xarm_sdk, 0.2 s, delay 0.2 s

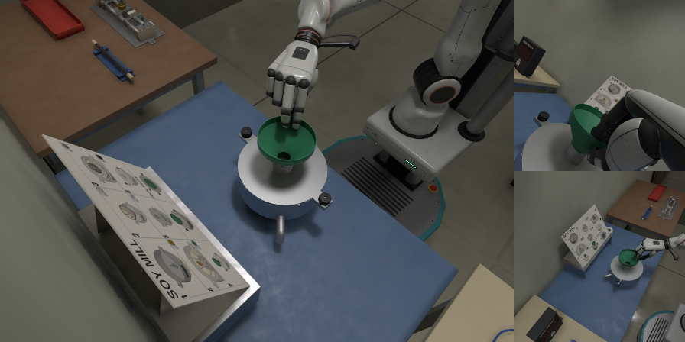R 574 -112 241, 39 28 -88, 78 41 48, 0, tips 22 52 176, 35 71 178, 10 74 178, -15 61 80, -31 59 72. Base. Camera 1032 284 888, -37 -42 -83, -78 62 4
arm.set_servo_cartesian([573.7, -112.4, 240.9, 151.2, -3.3, 119.6])
arm.set_gripper_position(0)
arm.move_thumb(21.8, 51.6, 176.5)
arm.move_index(34.6, 71.3, 178.3)
arm.move_middle(9.7, 74.4, 178.0)
arm.move_ring(-14.7, 60.6, 79.5)
arm.move_little(-31.0, 59.3, 72.3)
base.move(0.0, 0.0, 0.0)

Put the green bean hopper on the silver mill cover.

arm.set_servo_cartesian([574.1, -112.2, 240.3, 151.2, -3.3, 119.5])
arm.set_gripper_position(48)
arm.move_thumb(21.7, 46.9, 176.5)
arm.move_index(34.5, 78.0, 178.2)
arm.move_middle(9.6, 80.3, 178.1)
arm.move_ring(-14.3, 60.4, 79.6)
arm.move_little(-30.7, 58.7, 73.3)
